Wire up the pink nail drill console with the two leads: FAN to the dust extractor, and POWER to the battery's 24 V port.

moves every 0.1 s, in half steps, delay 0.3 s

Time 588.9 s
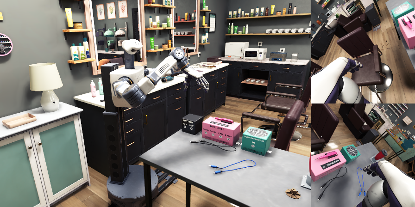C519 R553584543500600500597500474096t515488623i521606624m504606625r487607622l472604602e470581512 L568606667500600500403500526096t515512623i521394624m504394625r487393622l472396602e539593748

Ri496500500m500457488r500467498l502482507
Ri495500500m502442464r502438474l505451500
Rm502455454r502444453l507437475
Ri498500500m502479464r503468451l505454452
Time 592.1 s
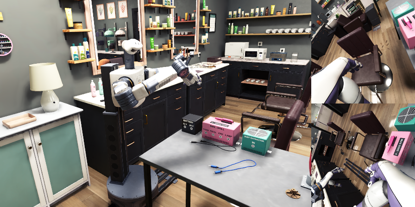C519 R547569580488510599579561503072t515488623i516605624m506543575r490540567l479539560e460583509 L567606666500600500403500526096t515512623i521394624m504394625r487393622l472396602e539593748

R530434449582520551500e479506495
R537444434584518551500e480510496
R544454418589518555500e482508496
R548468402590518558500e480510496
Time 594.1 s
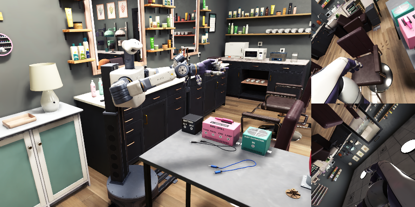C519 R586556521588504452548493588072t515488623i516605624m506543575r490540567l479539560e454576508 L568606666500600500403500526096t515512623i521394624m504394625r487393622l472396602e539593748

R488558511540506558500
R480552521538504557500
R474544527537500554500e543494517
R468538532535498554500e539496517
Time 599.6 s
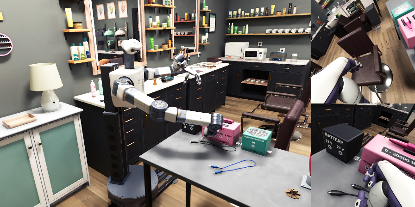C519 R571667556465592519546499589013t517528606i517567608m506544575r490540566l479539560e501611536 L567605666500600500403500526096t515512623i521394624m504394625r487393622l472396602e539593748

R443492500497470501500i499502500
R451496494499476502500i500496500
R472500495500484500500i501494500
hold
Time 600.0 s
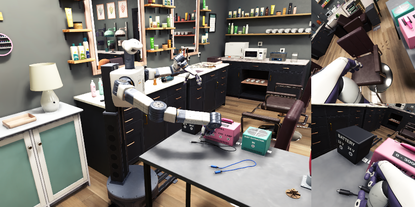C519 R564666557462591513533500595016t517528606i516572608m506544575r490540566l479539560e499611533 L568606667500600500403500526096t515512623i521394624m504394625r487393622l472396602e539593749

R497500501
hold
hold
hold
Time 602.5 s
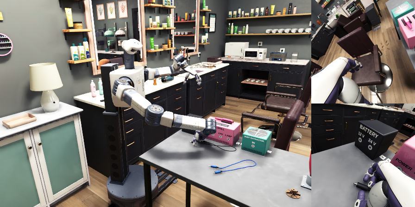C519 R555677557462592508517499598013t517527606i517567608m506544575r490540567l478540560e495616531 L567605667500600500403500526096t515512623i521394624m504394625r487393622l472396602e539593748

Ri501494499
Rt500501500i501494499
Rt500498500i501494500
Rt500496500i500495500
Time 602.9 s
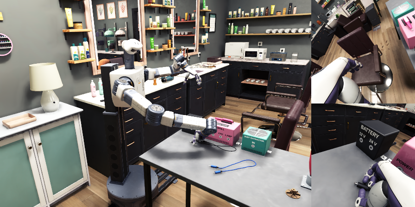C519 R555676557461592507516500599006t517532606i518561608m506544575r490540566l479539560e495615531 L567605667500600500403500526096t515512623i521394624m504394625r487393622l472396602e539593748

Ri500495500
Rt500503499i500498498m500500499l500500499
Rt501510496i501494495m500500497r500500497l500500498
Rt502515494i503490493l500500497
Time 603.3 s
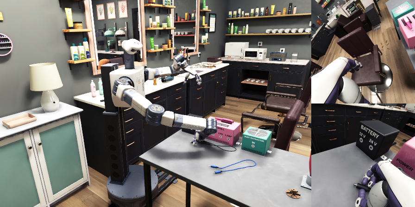C519 R555676557461592506516500599005t517529606i519555608m506544574r490540566l479539560e495615532 L567605667500600500403500526096t515512623i521394624m504394625r487393622l472396602e539593748

Rt502514494i503488493m500500497r500500497
R499498497499504504500t501513494i503486492m500500497r500500497l500500498
R499488497497512508500i503486491m500500497r500500497l501500498
R498478499496524511500t501513493m500500497r500500497l501501498
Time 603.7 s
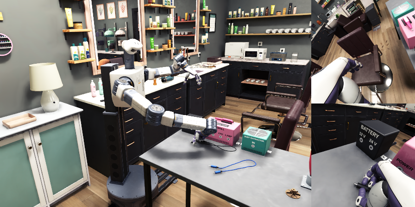C519 R555677557460592506516500599001t518533606i519555608m506544572r490540564l479539557e495615532 L567605667500600500403500526096t515512623i521394624m504394625r487393622l472396602e539593748

R498474506495536515500t500509495i502490493m500500497r500500497l501501498
R493478508494546519500t499505498i501493496m500500497l500500498
R490484511492554523500i501493495m500500497r500501497l500500498e463484465
R490488511490560524500t500505497m500500497l500500498e458484463
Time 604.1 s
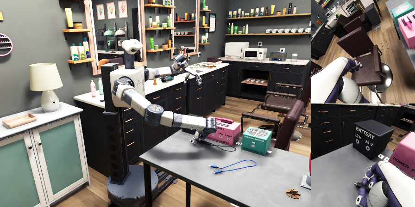C519 R554673557455589511531504595001t518534606i520555609m506544568r490540560l479540554e493614529 L568606666500600500403500526096t515512623i521394624m504394625r487393622l472396602e539593748

R489490513490562524500m500500497e455486464
R487490513492562525500i500492495m500501498r500501499l500501499
R485490512491560527500l500501499
R485490512489560526500t501505497r499501499
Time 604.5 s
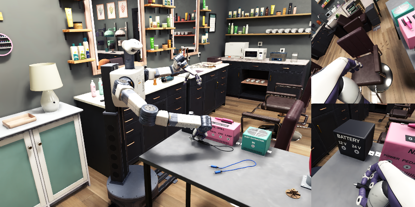C519 R552670560449583523560516578001t517534607i520555608m506544564r490541558l479540552e487612523 L568605666500600500403500526096t515512623i521394624m504394625r487393622l472396602e539593748

R487492515490562524500r499501499l500501499
R485494514490560524500t501506497
R485494514492562525500t500505497r500501499e469470479
R485496514492560525500e472470482
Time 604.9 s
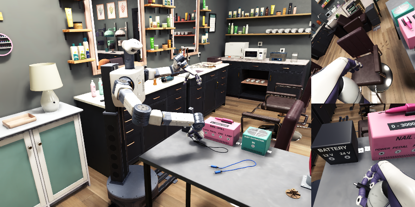C519 R549668563448576540583533545001t518534607i519555608m506545563r490542557l478541551e478609517 L568606666500600500403500526096t515512623i521394624m504394625r487393622l472396602e539593748

R484498516492562525500
R482500517489560526500
R482500517489560526500
R484500516490558524500
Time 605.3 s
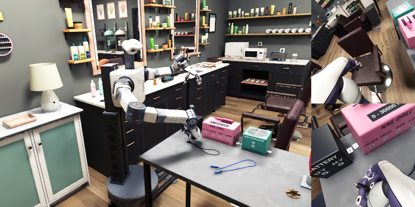C519 R547667567456570556587550505001t518534607i519555608m506545563r490543556l478542551e470604513 L567606666500600500403500526096t515512623i521394624m504394625r487393622l472396602e539593748

R485500514492554523500
R488500511494544519500
R491500508496530513500
R494500504497518508500
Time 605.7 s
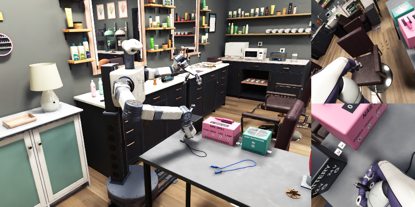C519 R543667571470568567571563468001t518534607i519555608m506545563r490543556l478542551e467600511 L567605666500600500403500526096t515512623i521394624m504394625r487393622l472396602e539593748

hold
hold
hold
hold
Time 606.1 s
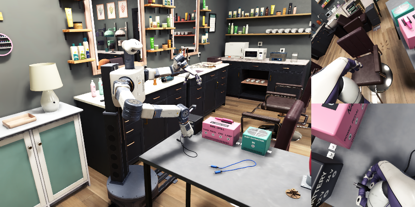C519 R542667572478568570558567453001t518534607i519555608m506545563r490543556l478542551e467599510 L567606666500600500403500526096t515512623i521394624m504394625r487393622l472396602e539593748

hold
R509500511497500501500
R518500523497502503500
R530500535494502504500e549492518
R537500542494504504500
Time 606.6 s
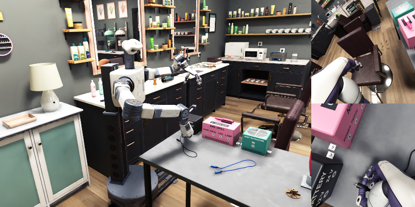C519 R543667573478568570558567453001t518534607i519555608m506545563r490543556l478542551e468599511 L567605666500600500403500526096t515512623i521394624m504394625r487393622l472396602e539593748

R535500541494502504500
R525502532495502503500
R516500520
R511500512
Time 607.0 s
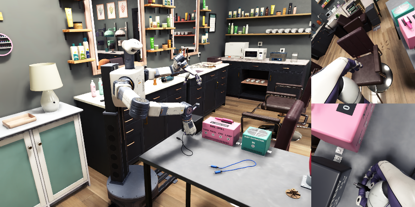C519 R548667580477570568555567450001t518534607i519555608m506545563r490543556l478542551e476598514 L568606666500600500403500526096t515512623i521394624m504394625r487393622l472396602e539593748

hold
Rt500506496i502491494
Rt500508496i502489493
Rt501509495i503488492
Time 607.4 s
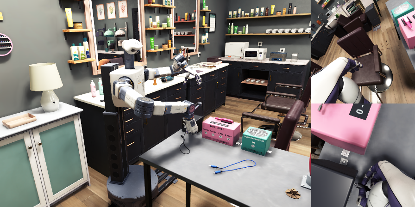C519 R552667583477571567554566448001t517534607i519555609m506545563r490543556l478542551e482599517 L567605666500600500403500526096t515512623i521394624m504394625r487393622l472396602e539593748

R501500503t501510494i502487491
Rt502512493i500486490
Rt503510494i503487491
Rt502509495i503488492
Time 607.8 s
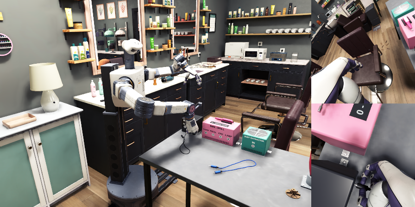C519 R552667583477571567554566448001t516534607i520555609m506545563r490543556l478542551e482599517 L568606666500600500403500526096t515512623i521394624m504394625r487393622l472396602e539593748

Rt502505497i502492495m500500499
Rt501505497
R501502503t502508496i503489493
R506500508t501507496i501490493
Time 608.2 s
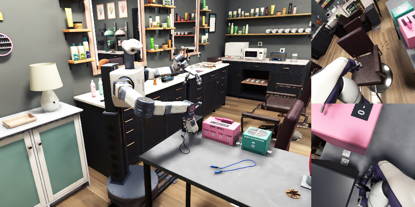C519 R552667584477571567554566448001t516534607i519555609m506545563r490543556l478542551e482599517 L567605666500600500403500526096t515512623i521394624m504394625r487393622l472396602e539593748

R507500511i502490494
R510498514t502508496i503489493m500500501
R511498516t503510495i503487492
R513498517t503511494i503486490
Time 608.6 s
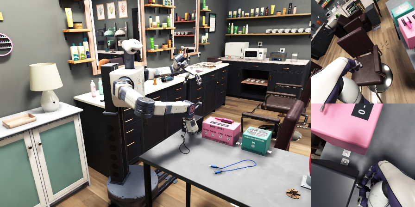C519 R552667584477571567554566448001t516534606i518555609m506545562r490543556l478542551e483599518 L567605666500600500403500526096t515512623i521394624m504394625r487393622l472396602e539593748

R511498516t504513493i504484489
R509498516t504514493i504483488
hold
Ri504484489
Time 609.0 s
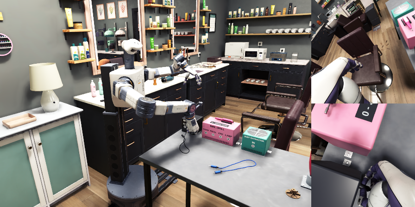C519 R553667585477571567554566448001t515535606i519555609m506545563r490543556l478542551e484599519 L567605666500600500403500526096t515512623i521394624m504394625r487393622l472396602e539593748

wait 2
R507500511t505515492
R504500508
R503500505
R499502502
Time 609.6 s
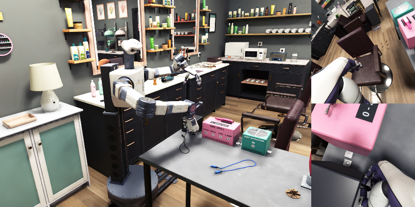C519 R553667585477571567554566448000t514535606i519555609m506545563r490543556l478542551e484599519 L567605666500600500403500526096t515512623i521394624m504394625r487393622l472396602e539593748

R500502500
R498502499
hold
hold
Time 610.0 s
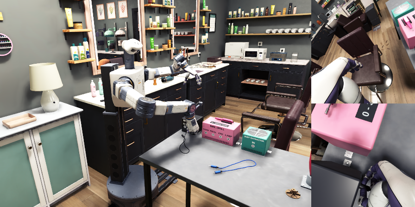C519 R553667585477571567554566448000t515535606i519555609m506545563r490543556l478542551e484599518 L567605666500600500403500526096t515512623i521394624m504394625r487393622l472396602e539593749

hold
hold
hold
R497500497
R494500492
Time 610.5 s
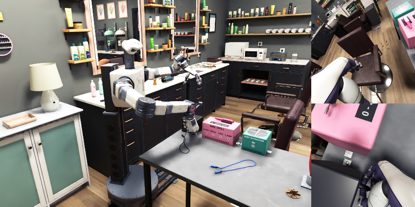C519 R553667585477571567554566448001t516535606i519555609m506545563r490543556l478542551e483599518 L567606666500600500403500526096t515512623i521394624m504394625r487393622l472396602e539593749

R493500489t502514492i503486490
R492502487i503485490
R489502484t501515491i503485489
R485500480
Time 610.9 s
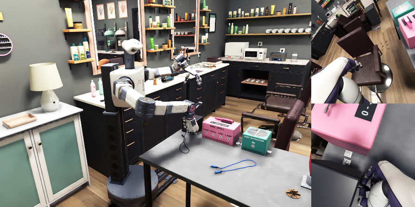C519 R553667585477571567554566449001t517534606i519555609m506545563r490543556l478542551e483599518 L568606667500600500403500526096t515512623i521394624m504394625r487393622l472396602e539593749

R483500475
R482498471499500497500
R487498464497500495500t501511494i502488492m500500499r500501500
R496500456497498491500t501506496i501492495
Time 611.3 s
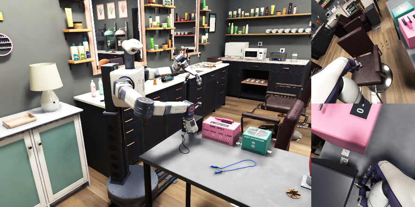C519 R551667583477571567554566448000t517535606i519555609m506545563r490543556l478542551e481599517 L568606667500600500403500526096t515512623i521394624m504394625r487393622l472396602e539593748

R515500448496498488500
R533500446496498488500e491492495
R544498445496498488500
R549498447494498487500
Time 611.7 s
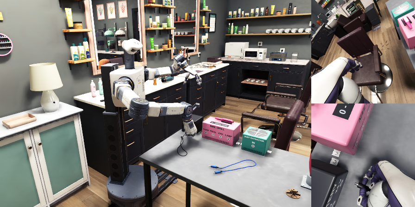C519 R549667574480573565558563448001t516535606i519555609m506545562r490543556l478542551e475599514 L567606666500600500403500526096t515512623i521394624m504394625r487393622l472396602e539593748

R546500450494498487500
R542500455496498488500
R533500465497500491500
R523500474496500492500
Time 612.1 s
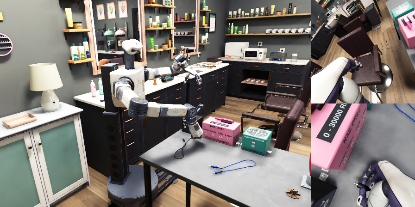C519 R558667563485577562564555446001t516535606i519555609m506545562r490543556l478542551e474598513 L568606666500600500403500526096t515512623i521394624m504394625r487393622l472396602e539593748

R511500487
hold
hold
R500500500
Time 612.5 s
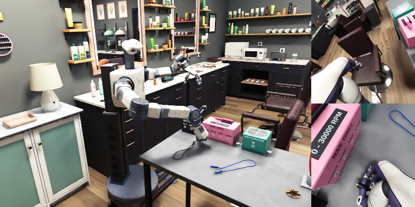C519 R564667556490579560567550445001t516535606i519555609m506545562r490543556l478542551e475599514 L568606666500600500403500526096t515512623i521394624m504394625r487393622l472396602e539593748

hold
hold
hold
hold
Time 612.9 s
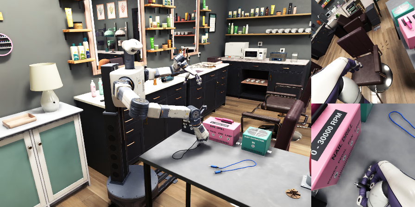C519 R564667556490579560567550445001t516535606i519555609m506545562r490543556l478542551e475599514 L567606666500600500403500526096t515512623i521394624m504394625r487393622l472396602e539593748

Rt500506497m500500501
R499494497499500497500
R498482493498500493500
R495462484496500486500
R492442474492502478500
R485428470490504473500e439470475
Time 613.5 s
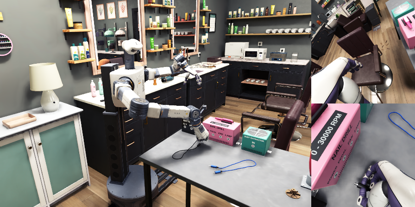C519 R564666556491580559568549445001t516534606i519555609m506545563r490543556l478542551e475599514 L568606666500600500403500526096t515512623i521394624m504394625r487393622l472396602e539593748

R479420468489502469500
R473416472488502466500
R470416475488502466500
R467418480489502469500
